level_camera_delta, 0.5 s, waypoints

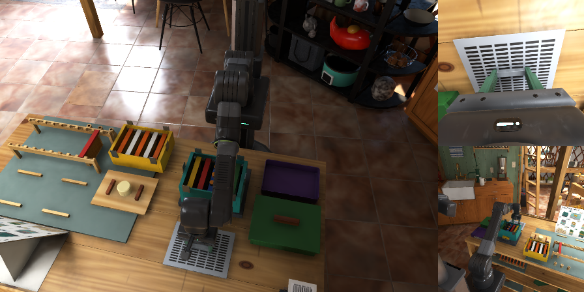R -74 991 407, 0 100 0, -98 0 22, 59. Base. Camera 1893, -1 77 64, 100 1 0

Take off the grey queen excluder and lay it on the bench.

R500501500500500500515 B500500500
